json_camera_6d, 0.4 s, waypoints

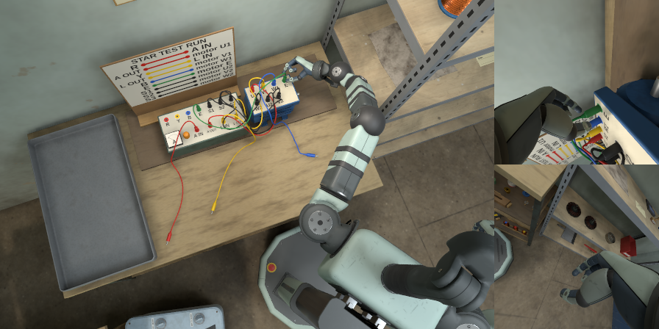R 751 240 1274, -3 54 84, 8 -84 54, 17, tips 13 18 104, 13 60 105, 5 36 63, -8 34 56. L 139 -313 1370, -76 40 50, 34 92 -22, 11, tips 13 -23 104, 13 -57 105, 5 -37 61, -9 -34 54. Base. Camera 2268, 0 -24 -97
{"right": {"position": [0.751, 0.240, 1.274], "rotation": [-0.997, -0.082, 0.015, 0.077, -0.837, 0.542], "gripper": 0.017, "thumb": [0.013, 0.018, 0.104], "index": [0.013, 0.060, 0.105], "middle": [0.005, 0.036, 0.063], "ring": [-0.008, 0.034, 0.056]}, "left": {"position": [0.139, -0.313, 1.370], "rotation": [0.549, -0.003, 0.836, 0.339, 0.915, -0.219], "gripper": 0.011, "thumb": [0.013, -0.023, 0.104], "index": [0.013, -0.057, 0.105], "middle": [0.005, -0.037, 0.061], "ring": [-0.009, -0.034, 0.054]}, "base": [0.000, 0.000, 0.000]}

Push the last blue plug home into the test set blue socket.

{"right": {"position": [0.751, 0.240, 1.274], "rotation": [-0.997, -0.082, 0.016, 0.078, -0.836, 0.543], "gripper": 0.017, "thumb": [0.013, 0.018, 0.104], "index": [0.012, 0.060, 0.105], "middle": [0.006, 0.036, 0.063], "ring": [-0.008, 0.033, 0.056]}, "left": {"position": [0.146, -0.316, 1.370], "rotation": [0.549, -0.004, 0.836, 0.339, 0.915, -0.219], "gripper": 0.018, "thumb": [0.013, -0.018, 0.104], "index": [0.013, -0.060, 0.105], "middle": [0.005, -0.037, 0.063], "ring": [-0.009, -0.034, 0.055]}, "base": [0.000, 0.000, 0.000]}
